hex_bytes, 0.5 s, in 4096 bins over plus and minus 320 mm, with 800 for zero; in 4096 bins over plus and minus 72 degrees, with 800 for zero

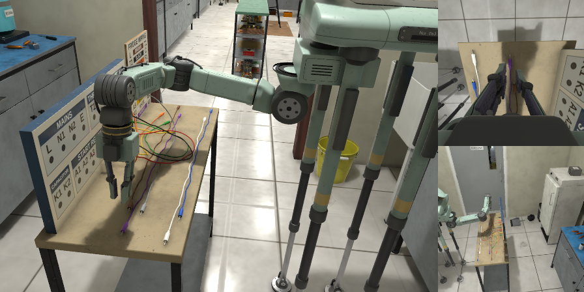R -215 513 673, -2 99 -14, -99 0 12, 18. Base. Camera 1410, 2 49 87, 100 -4 0

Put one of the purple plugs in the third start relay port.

80D7F782B80A7FD7E1D8C800800800
